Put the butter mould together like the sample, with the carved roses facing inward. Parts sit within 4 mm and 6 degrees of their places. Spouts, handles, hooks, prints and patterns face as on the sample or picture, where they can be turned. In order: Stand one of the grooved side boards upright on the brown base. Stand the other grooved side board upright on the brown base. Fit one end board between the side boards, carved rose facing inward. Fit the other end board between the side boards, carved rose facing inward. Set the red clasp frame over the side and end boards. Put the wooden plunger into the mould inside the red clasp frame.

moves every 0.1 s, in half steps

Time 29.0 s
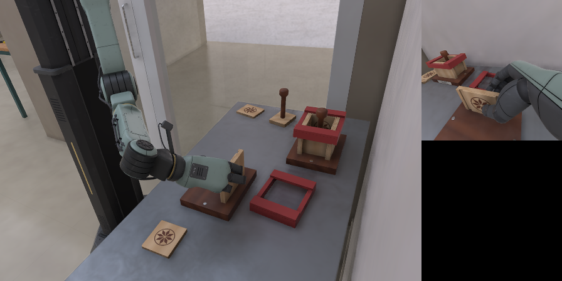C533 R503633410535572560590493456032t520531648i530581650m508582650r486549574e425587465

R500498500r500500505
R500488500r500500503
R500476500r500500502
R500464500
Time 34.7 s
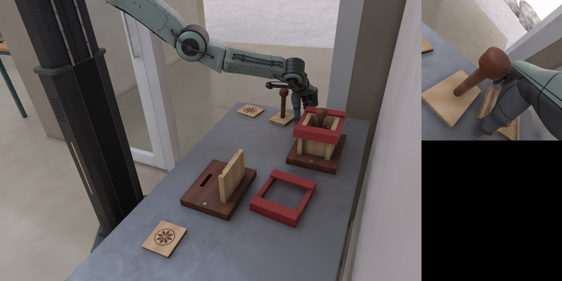C533 R582651515512599494552498586075t520492648i520620650m507552590r486548580e482566499

R500516500t500506500i500493500
R500506500t500509500i500491500
R500502500t499510500i499494500
Rt500507500i500493500
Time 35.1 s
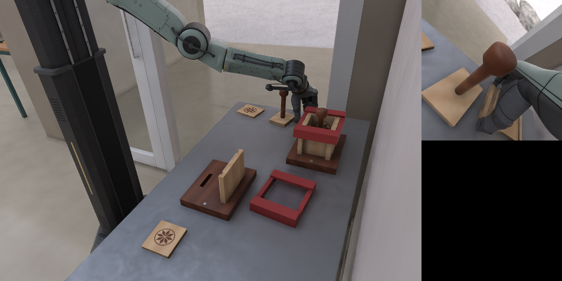C533 R582653515513599494552499586063t519499648i520610650m507552590r486548580e484565499

Rt500507500i500495500
Rt500505501i500496501m500500499
Rt500510501i500493501m500500497r500500498
Rt500513501i500489501m501499496r500500496
R497500501m501500496
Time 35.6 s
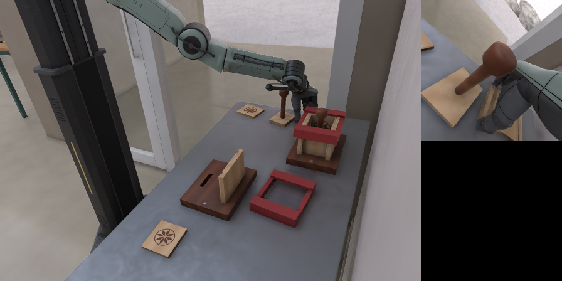C533 R582653515513599494552499586060t519501648i519608650m508552587r486549577e484565499

R495486502499500497500t501512501m500500496r500500496
R492470503m500500496r500500497
R489454506498500495500m500500496r500500497
R486444507496500494500m500500496r500501497
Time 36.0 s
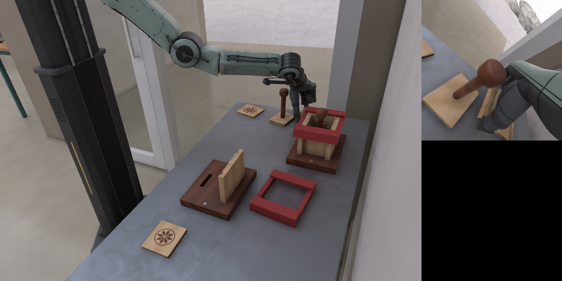C533 R580645516516598492552499586060t519501649i519608650m508552581r486549573e477572500

R485442509496500494500
R485436509497500492500m500500496r500501497
R483426510495500491500
R480420502m500501497r500501497
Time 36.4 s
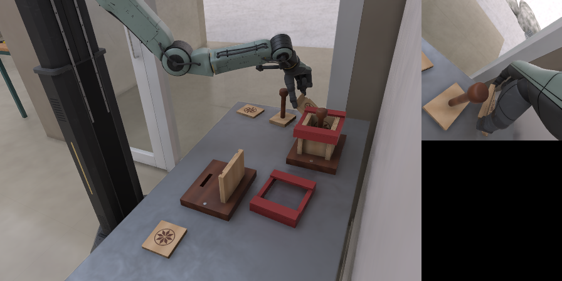C533 R577630518522597489552498586060t519502649i519608650m508552577r486550569e468579503

R472420480502504501500
R463432452508508508500
R452456428513508516500
R445474414514510519500
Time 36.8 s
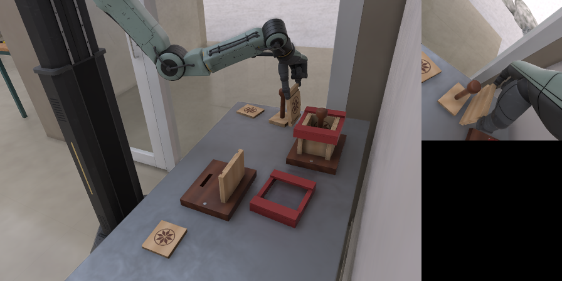C533 R567617507515599494556497583060t520502649i519608650m508553576r486551568e464581499

R440488408513510521500
R440498408511508520500
R442502409512508518500
R446506411510508517500t499511501i501489501m500501500r500501500
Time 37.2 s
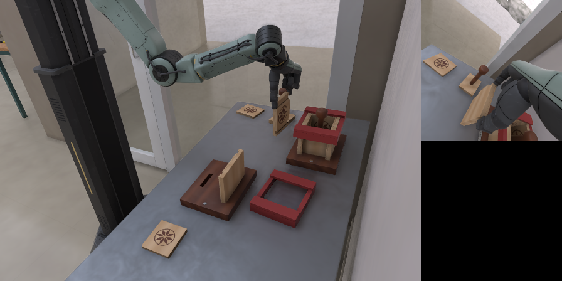C533 R553617487502600503562497578060t520502649i519608650m508553576r486551568e460582490

R451510419508508516500
R460514434507506514500
R473518454507504509500
R485520474504502506500
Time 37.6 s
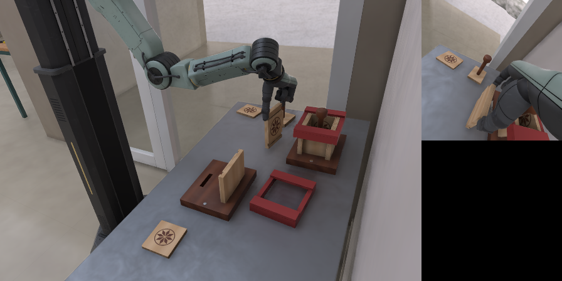C533 R545620475494599508566498575061t519501649i519608650m508554576r486552567e458582483

R493524491
R499520497
R500512500
hold
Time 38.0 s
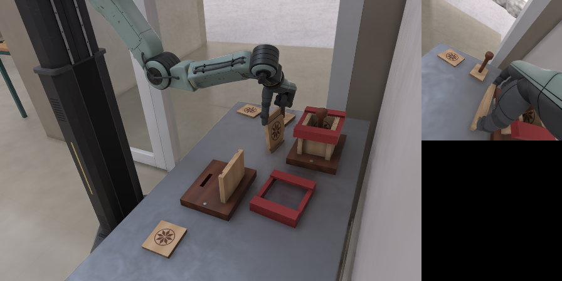C533 R545623474493599508565498576061t519502649i519608650m508554576r486552568e458582482

hold
R503502497501500503500
R504502495503500503500
R505502493503500503500
